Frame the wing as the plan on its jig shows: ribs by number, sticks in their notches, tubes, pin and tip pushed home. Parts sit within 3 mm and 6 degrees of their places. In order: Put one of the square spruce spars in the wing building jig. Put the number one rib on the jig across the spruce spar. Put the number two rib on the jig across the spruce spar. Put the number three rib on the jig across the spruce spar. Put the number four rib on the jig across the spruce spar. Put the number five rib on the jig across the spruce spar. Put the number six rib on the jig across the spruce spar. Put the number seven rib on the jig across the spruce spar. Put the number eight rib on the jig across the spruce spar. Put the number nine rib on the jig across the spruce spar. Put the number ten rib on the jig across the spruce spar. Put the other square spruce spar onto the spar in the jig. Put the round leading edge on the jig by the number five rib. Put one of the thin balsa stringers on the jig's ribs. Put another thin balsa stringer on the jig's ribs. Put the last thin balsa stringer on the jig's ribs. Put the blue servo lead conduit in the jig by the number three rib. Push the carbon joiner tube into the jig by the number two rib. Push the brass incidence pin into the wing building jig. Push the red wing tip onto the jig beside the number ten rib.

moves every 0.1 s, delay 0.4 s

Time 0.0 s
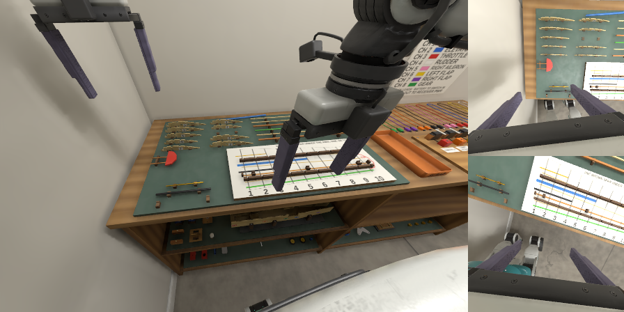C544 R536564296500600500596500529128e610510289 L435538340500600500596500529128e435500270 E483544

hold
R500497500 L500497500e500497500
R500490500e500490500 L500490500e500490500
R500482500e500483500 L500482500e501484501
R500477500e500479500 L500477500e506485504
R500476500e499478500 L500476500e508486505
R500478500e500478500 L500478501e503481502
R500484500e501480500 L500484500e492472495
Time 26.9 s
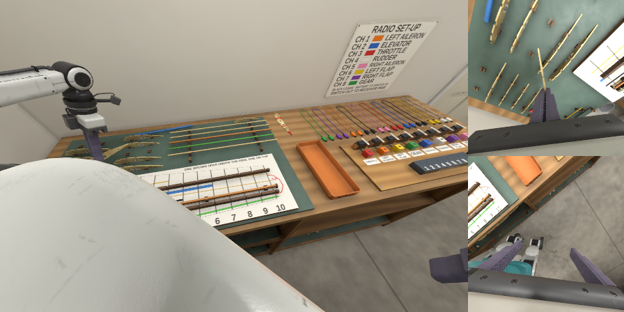C549 R577562242500600500583500444128e618508180 L382606332481594471585501447003e373530281 E534549

L532500472499481499500
L532500472500482499500
L532500472500482499500e497501484
L531501473500482499500e498502485
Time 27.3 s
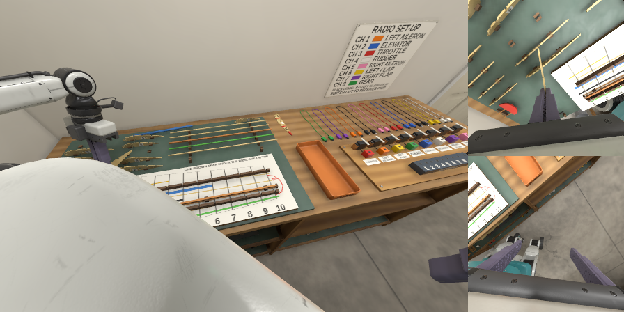C549 R577562242500600500583500444128e618508180 L396606320489594467596501472003e371530275 E534549

L528503476499484499500e498501488
L524506480499486499500
L515512488500491499500
L506516495
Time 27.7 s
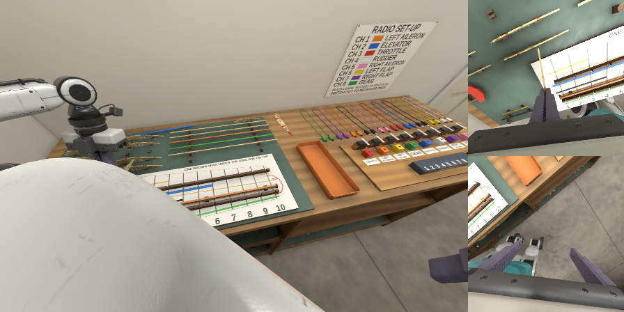C549 R577562242500600500583500444128e618508180 L410606307499594466600501500003e370529269 E534549

L501512500500499500500
L500506501
hold
hold
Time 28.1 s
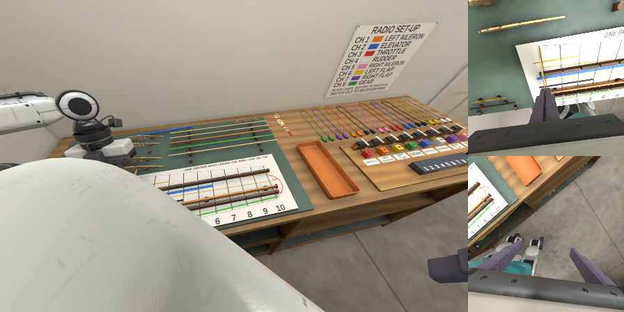C549 R577562242500600500583500444128e618508180 L420609299507594466598500520003e369530265 E534549

hold
hold
hold
L500501500
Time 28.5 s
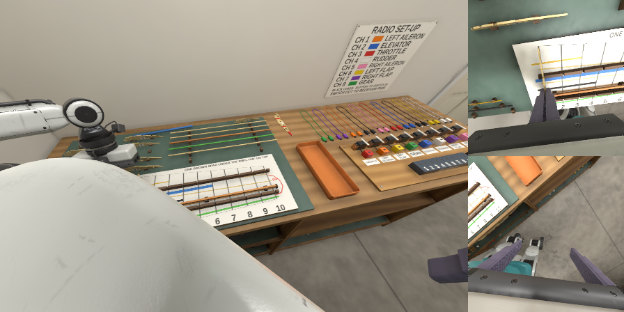C549 R577562242500600500583500444128e618508180 L420613299507594466598500521003e369529266 E534549

L499502501
L499503501
L500502500
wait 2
L500501500
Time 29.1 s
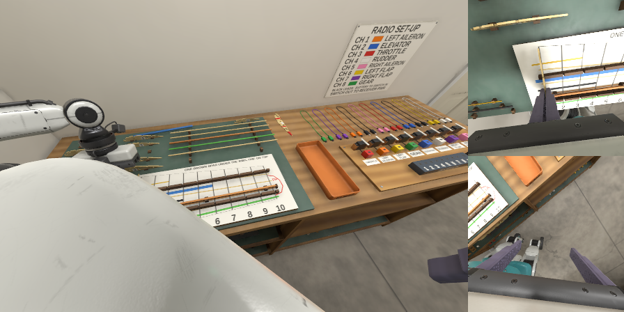C549 R577562242500600500583500444128e618508180 L420613299507594466598500521003e369529266 E534549

hold
L500500500
hold
hold
hold
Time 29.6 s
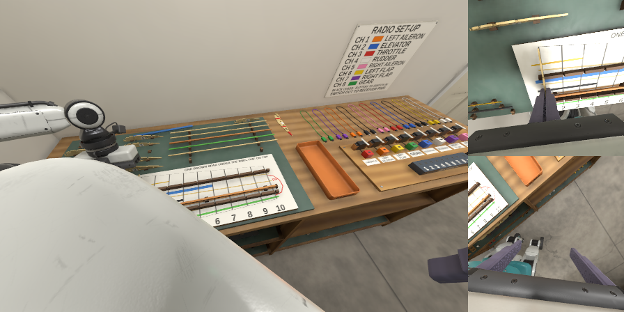C549 R577562242500600500583500444128e618508180 L420614299507594466598500521003e369529266 E534549

L500501500
hold
L500501500
L500502500
L500503500
hold
L500501500
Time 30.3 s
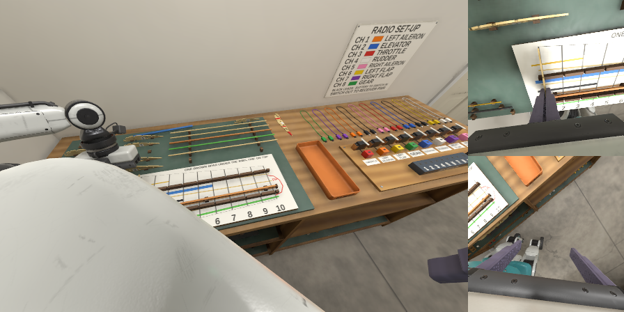C549 R577562242500600500583500444128e618508180 L420614299507594466598500521003e369529266 E534549

hold
hold
hold
hold
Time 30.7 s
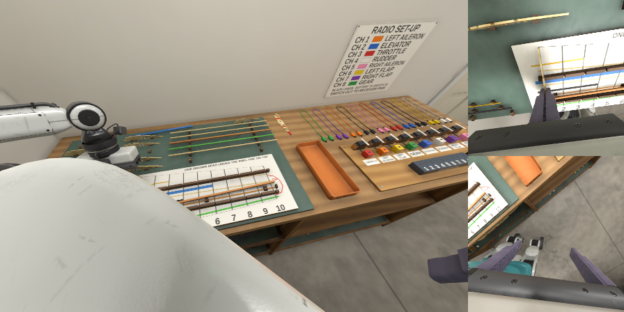C549 R577562242500600500583500444128e618508180 L420615299507594466598500521003e369529267 E534549

hold
hold
hold
hold
L500500501
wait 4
L500500501
hold
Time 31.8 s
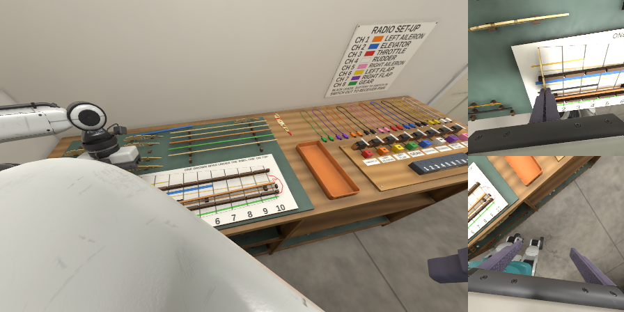C549 R577562242500600500583500444128e618508180 L420615299507594466598500521003e370529267 E534549

hold
hold
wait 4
L500500500
hold
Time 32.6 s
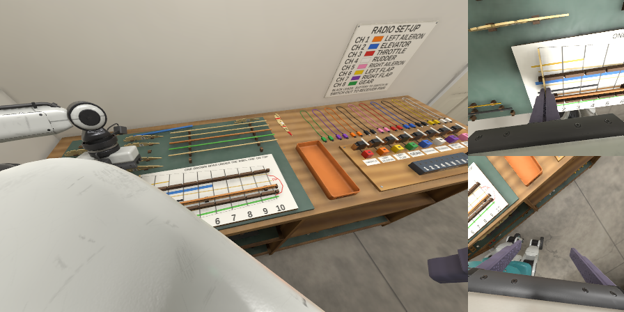C549 R577562242500600500583500444128e618508180 L420615299507594466598500521003e370529267 E534549

L500501500
hold
hold
L500500499
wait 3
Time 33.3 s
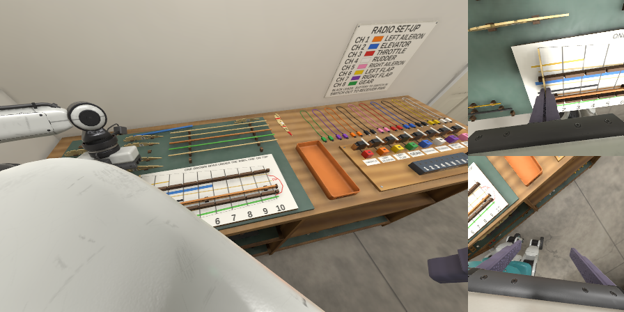C549 R577562242500600500583500444128e618508180 L420615299507594466598500521003e370529267 E534549

hold
L500501500
L500501500500500500519
hold
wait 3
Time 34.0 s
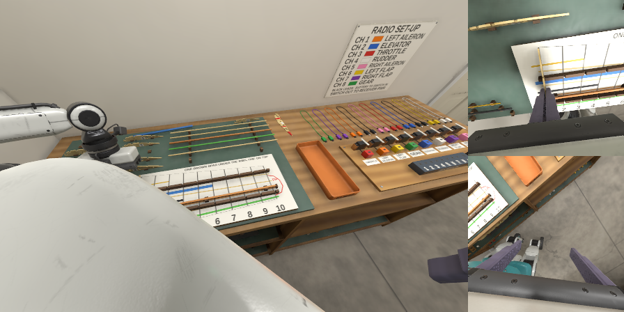C549 R577562242500600500583500444128e618508180 L420615299507594466598500521003e369529267 E534549

hold
L500498500
L500487500
L500476501500502500500e499503494
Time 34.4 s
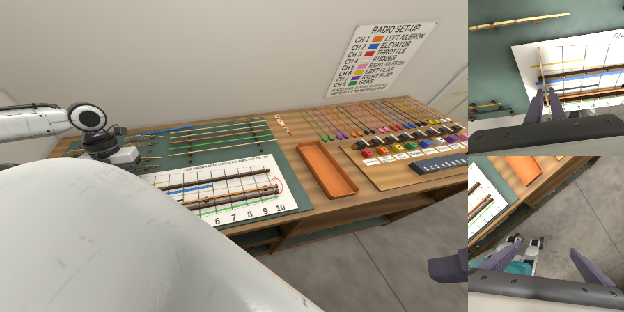C549 R577562242500600500583500444128e618508180 L420616299507594466598500521022e369529267 E534549

L497475505500507500503
L494481510500513500500
L493491512499516500500
L493499513499518500500
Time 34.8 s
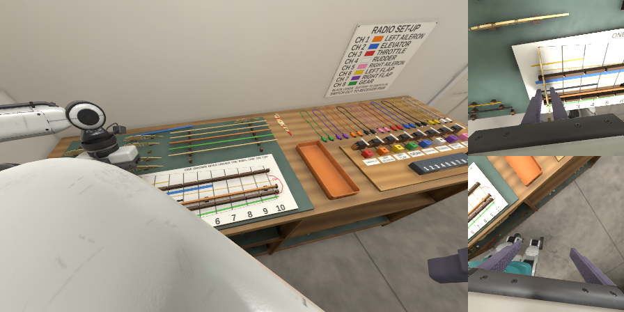C549 R577562242500600500583500444128e618508180 L420613299507594466598500521022e369529266 E534549

L493503514500518500500
L493503514500518500500
L492503514500518501500
L493503515500518500500e504505515
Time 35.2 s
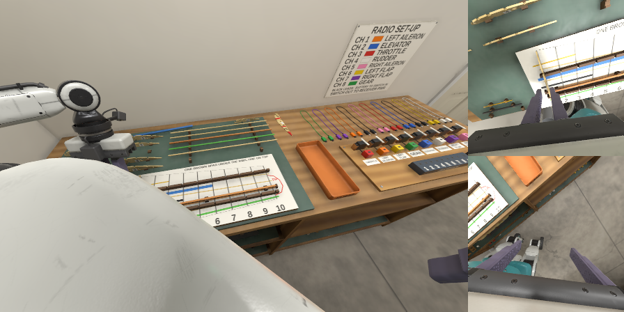C549 R577562242500600500583500444128e618508180 L418605303501594466600500504022e370530269 E534549

L493503515500518500500
L492503514501518500500
L492503514501518500500
L493503515500518500500
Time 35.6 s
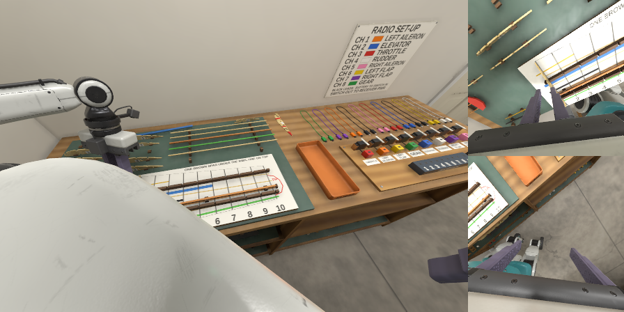C549 R577562242500600500583500444128e618508180 L415606309492594466597500476025e371530276 E534549

L493503515500519501500
L493503515500518501500
L493503515500518500500
L493503515501518500500
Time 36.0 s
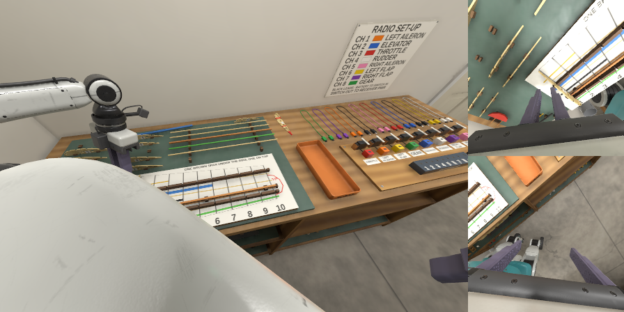C549 R577562242500600500583500444128e618508180 L412607315483594470586500450025e373531281 E534549

L493503515501518500500
L494503515500518500500
L494503516500518500500
L494503516501518500500
